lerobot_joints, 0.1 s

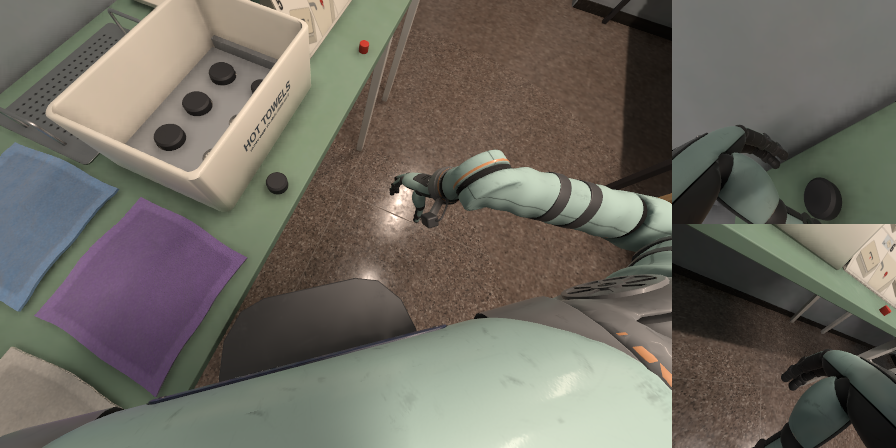R joints 15 73 -26 144 65 -84 76, 345 -239 750, -20 0 -98, 95 26 -19, 73, tips 12 -3 104, 18 82 105, 3 82 106. L joints 70 107 -115 45 146 -37 29, 293 869 860, 0 -1 -100, -28 -96 1, 65, tips 13 0 105, 18 -78 105, 3 -78 105. Torso joints 155. Base. Camera 178 -14 1238, 30 -12 -95, -22 -97 6
{"right_j1.pos": 15.3, "right_j2.pos": 73.2, "right_j3.pos": -26.4, "right_j4.pos": 144.1, "right_j5.pos": 65.3, "right_j6.pos": -83.9, "right_j7.pos": 76.1, "right_grip.pos": 90, "right_thumb_x.pos": 12.5, "right_thumb_y.pos": -3.5, "right_thumb_z.pos": 104.5, "right_index_x.pos": 17.7, "right_index_y.pos": 81.7, "right_index_z.pos": 105.0, "right_middle_x.pos": 3.4, "right_middle_y.pos": 81.7, "right_middle_z.pos": 105.7, "left_j1.pos": 69.8, "left_j2.pos": 106.9, "left_j3.pos": -115.1, "left_j4.pos": 45.1, "left_j5.pos": 145.7, "left_j6.pos": -37.0, "left_j7.pos": 29.0, "left_grip.pos": 81, "left_thumb_x.pos": 12.8, "left_thumb_y.pos": -0.4, "left_thumb_z.pos": 104.6, "left_index_x.pos": 17.9, "left_index_y.pos": -78.2, "left_index_z.pos": 105.4, "left_middle_x.pos": 3.3, "left_middle_y.pos": -78.0, "left_middle_z.pos": 105.3, "t1.pos": 155.4, "forward.pos": 0.0, "left.pos": 0.0, "turn_left.pos": 0.0}

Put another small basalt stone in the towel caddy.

{"right_j1.pos": 15.2, "right_j2.pos": 73.2, "right_j3.pos": -26.4, "right_j4.pos": 144.2, "right_j5.pos": 65.2, "right_j6.pos": -83.8, "right_j7.pos": 76.1, "right_grip.pos": 91, "right_thumb_x.pos": 12.6, "right_thumb_y.pos": -3.5, "right_thumb_z.pos": 104.5, "right_index_x.pos": 17.7, "right_index_y.pos": 82.4, "right_index_z.pos": 105.3, "right_middle_x.pos": 3.5, "right_middle_y.pos": 81.9, "right_middle_z.pos": 105.7, "left_j1.pos": 65.8, "left_j2.pos": 104.0, "left_j3.pos": -115.3, "left_j4.pos": 41.0, "left_j5.pos": 153.3, "left_j6.pos": -36.3, "left_j7.pos": 24.0, "left_grip.pos": 81, "left_thumb_x.pos": 12.8, "left_thumb_y.pos": -0.8, "left_thumb_z.pos": 104.6, "left_index_x.pos": 17.8, "left_index_y.pos": -78.5, "left_index_z.pos": 105.4, "left_middle_x.pos": 3.3, "left_middle_y.pos": -78.2, "left_middle_z.pos": 105.3, "t1.pos": 155.5, "forward.pos": -0.1, "left.pos": 0.2, "turn_left.pos": 0.0}
